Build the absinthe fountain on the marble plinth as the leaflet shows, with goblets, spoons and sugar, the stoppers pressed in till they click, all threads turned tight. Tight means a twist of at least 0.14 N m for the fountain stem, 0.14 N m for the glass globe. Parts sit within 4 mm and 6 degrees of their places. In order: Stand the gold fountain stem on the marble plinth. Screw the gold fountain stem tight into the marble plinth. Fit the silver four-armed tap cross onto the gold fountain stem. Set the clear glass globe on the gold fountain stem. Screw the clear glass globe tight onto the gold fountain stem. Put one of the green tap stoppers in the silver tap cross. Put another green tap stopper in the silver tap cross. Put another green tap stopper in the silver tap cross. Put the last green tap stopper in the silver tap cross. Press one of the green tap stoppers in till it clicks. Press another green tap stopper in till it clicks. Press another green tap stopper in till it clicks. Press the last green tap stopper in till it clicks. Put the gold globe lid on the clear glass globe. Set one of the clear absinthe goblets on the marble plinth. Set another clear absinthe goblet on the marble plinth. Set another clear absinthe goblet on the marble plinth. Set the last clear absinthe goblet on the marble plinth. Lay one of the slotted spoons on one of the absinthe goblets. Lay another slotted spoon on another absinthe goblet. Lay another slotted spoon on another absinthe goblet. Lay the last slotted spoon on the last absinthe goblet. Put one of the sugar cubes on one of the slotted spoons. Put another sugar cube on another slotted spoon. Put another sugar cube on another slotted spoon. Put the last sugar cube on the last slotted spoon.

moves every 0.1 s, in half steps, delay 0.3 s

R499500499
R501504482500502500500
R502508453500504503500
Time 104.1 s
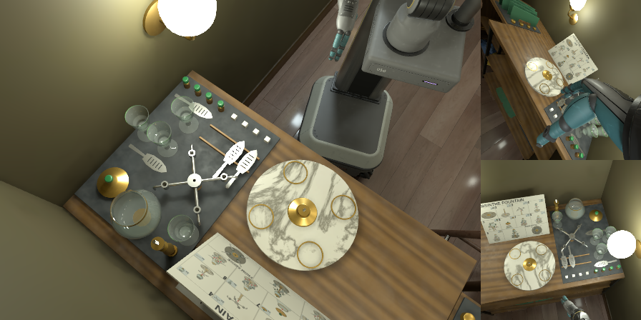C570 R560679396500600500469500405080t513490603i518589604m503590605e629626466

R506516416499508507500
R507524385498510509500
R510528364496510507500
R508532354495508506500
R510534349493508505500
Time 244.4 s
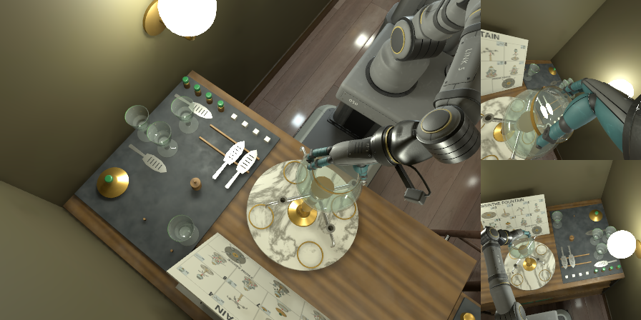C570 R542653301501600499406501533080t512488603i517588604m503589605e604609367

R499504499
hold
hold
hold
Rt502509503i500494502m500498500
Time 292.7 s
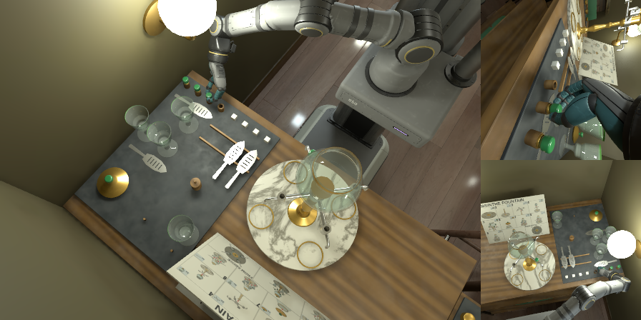C570 R471744396447582478539500408014t513526604i520553605m505552605e541660401

Ri498492497
hold
hold
R499488499
R499474499
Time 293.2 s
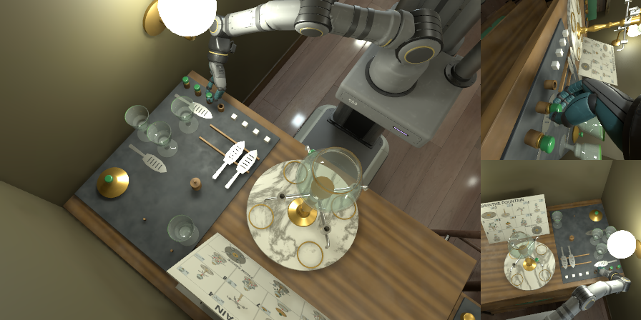C570 R471744396447582478539500408013t513527604i520553605m506552605e541660401

R500462497
R501456499
R501454499
R500456500
R500470500
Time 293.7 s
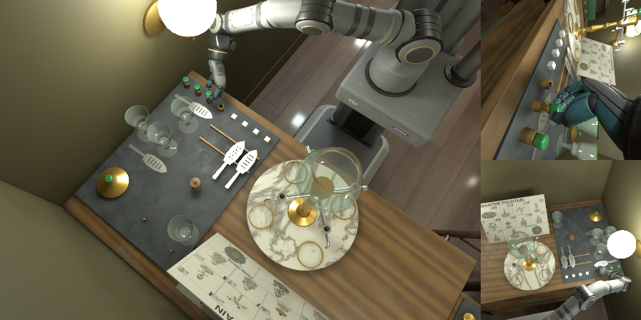C570 R471741396447582478539500408014t513527604i520553605m506552605e541658401

R500482500
hold
hold
hold
hold
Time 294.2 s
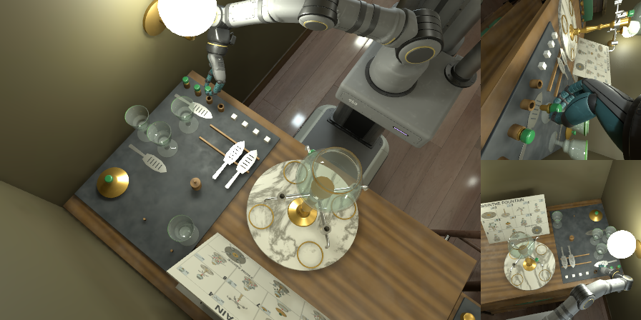C570 R471734396447582478539500408013t513527604i520553605m506552605e542653400

R512498478500502500500
R525498455
R543494426501504499500
R556490408501504499500
R566484395
R573478393500502497500
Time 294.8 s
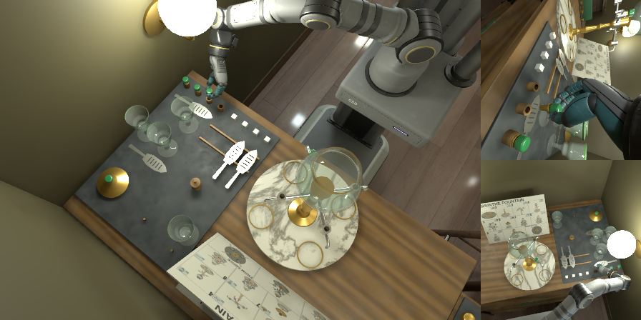C570 R472734394447582478538500408013t513527604i520553605m506552605e543651398

R575470393500500497500e547424457
R577464394500498497500
R577458397500496497500
R576452401500496497500
R575448409498494496500
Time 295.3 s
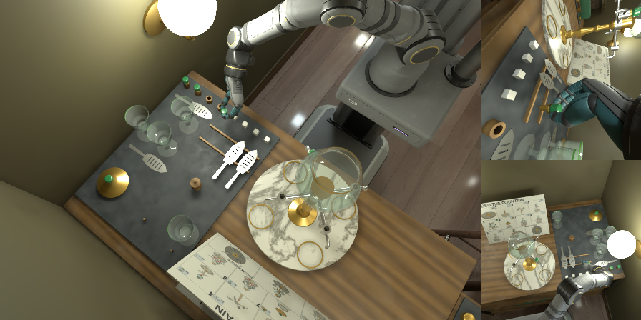C570 R484731374447582479536500407013t513527604i520553605m506552605e549636387

R571446416
R560450431
R547460445499496499500
R528474466
hold
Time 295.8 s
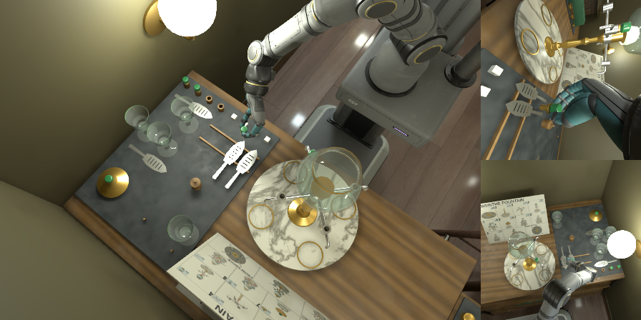C570 R501720353449583478538499408013t513527604i520553605m506552605e562622381

hold
R501498499
hold
hold
B498503500
B490512500
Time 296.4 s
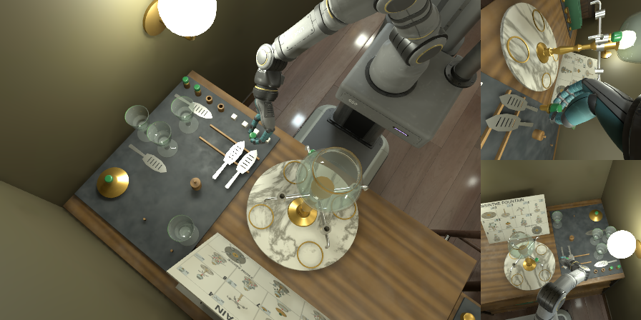C570 R506716348450583476540498408013t513527604i520553605m506552605e568617380

B480525500
B472535500
B468541500
B467542500
B470538500
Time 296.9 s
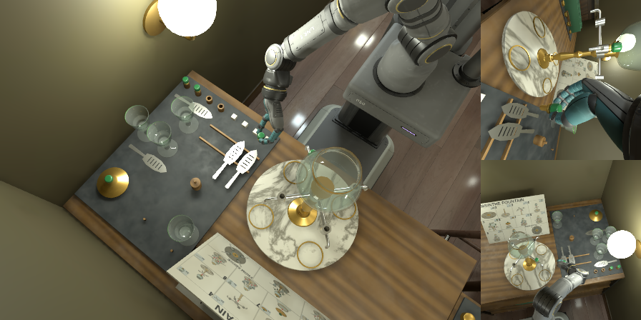C570 R514716348450583476540498408013t513527604i520553605m506552605e574617380

B477529500
B487517500
hold
hold
hold
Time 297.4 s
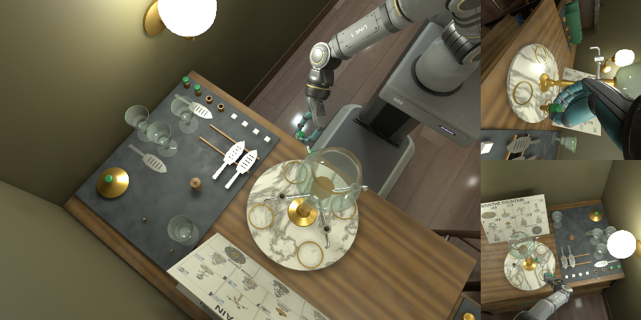C570 R540716348449583476540498408013t513527604i520553605m506552605e600617381

hold
hold
hold
hold
R513486485
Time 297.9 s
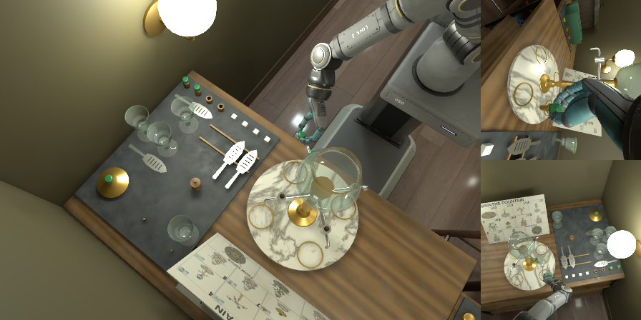C570 R540716348450583476540498408013t513527604i520553605m506552605e602617381

R528470469
R547450448499498499500
R559434435
R566424425
R568418422500500497500
R567416420
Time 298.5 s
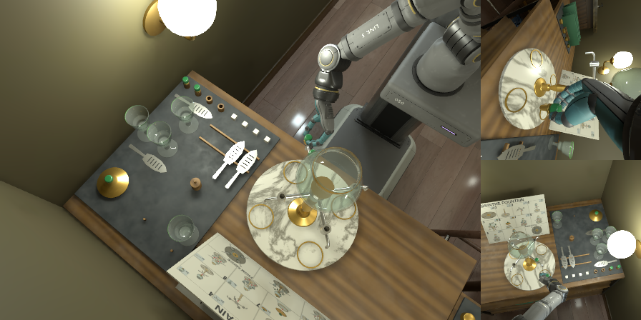C570 R544711343450583476540498408013t513527604i520553605m506552605e606614381

R565414419500502497500
R564416415
R559418411501504499500
R552426404
R545438403501502499500
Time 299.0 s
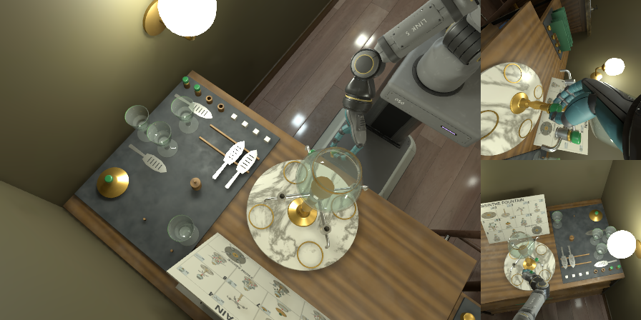C570 R556696329451584476540497408013t513527604i520553605m506552605e623607384

R534456412503500497500
R523470429
R513484453503498500500
hold
R502496489i500493498m499491496
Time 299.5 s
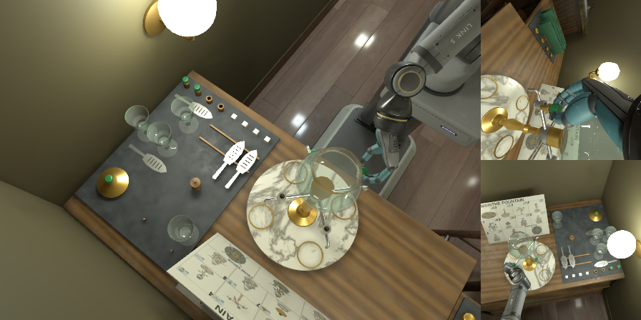C570 R567683310451585478539498408013t513527604i520553605m506552605e631605386

hold
hold
hold
R497500500
hold
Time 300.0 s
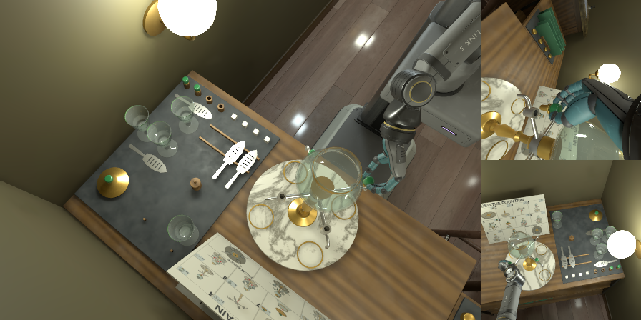C570 R569680304452585479539500408013t513527604i521553605m505552605e630605385

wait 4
R497500500
hold
hold
R496502502
R494504503
R489508506
R485512508500500497500
R485512508
R487510505
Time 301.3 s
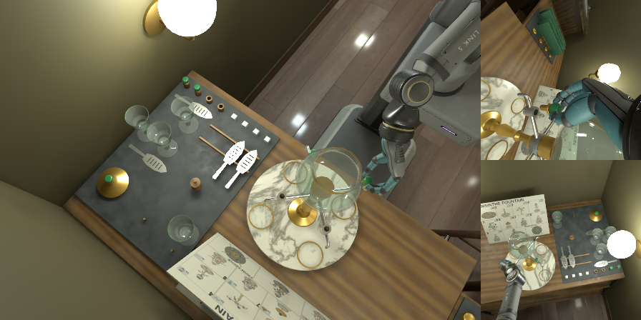C570 R568681304452585479539499408013t513527604i521553605m505552605e630605384

R492508500
R493508496
R493508493
R492510490
R495510493
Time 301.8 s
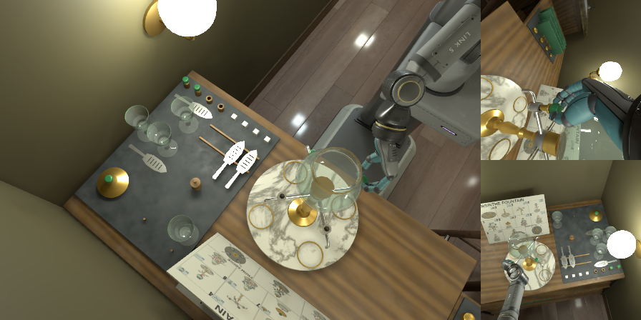C570 R566683306453585479539499408013t513527604i521553605m505552605e628606383

R498510496
R500508500
hold
hold
hold
